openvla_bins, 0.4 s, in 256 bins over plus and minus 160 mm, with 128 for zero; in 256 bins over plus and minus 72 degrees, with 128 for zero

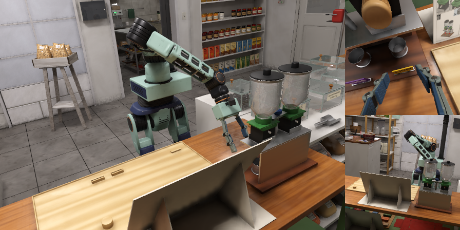R 274 118 1075, 35 93 -13, -86 27 -43, 70. Base. Camera 647, -8 -91 -41

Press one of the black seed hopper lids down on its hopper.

128 58 115 110 112 101 246 128 128 128
